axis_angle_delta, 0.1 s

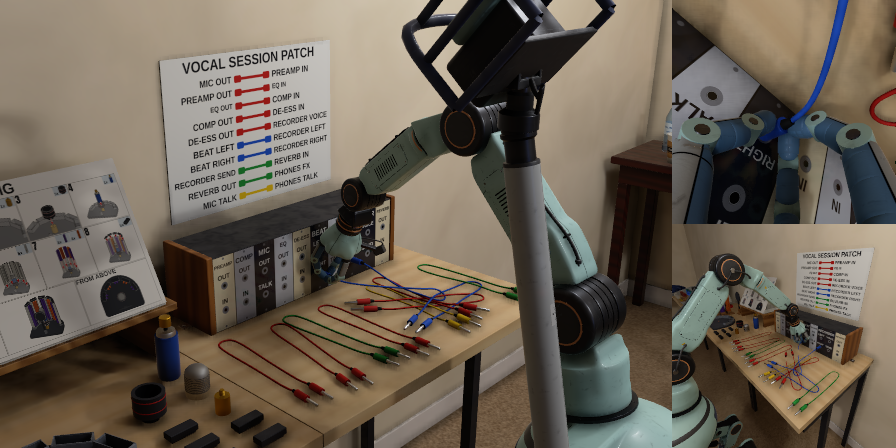R 605 -29 50, 46 -1 -89, -20 97 -11, 6, tips 0 -16 144, 8 7 144, -3 7 143. Base. Camera -596 1187 782, 65 -68 -33, -72 -69 0

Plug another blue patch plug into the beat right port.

position: 0.7 0.0 0.0; rotation: -0.04 -0.94 0.33 0.6; gripper: 2.3; thumb: 0.0 2.5 -1.6; index: -2.9 -1.9 -2.6; middle: 2.5 -2.0 -2.6
base: 0.0 0.0 0.0
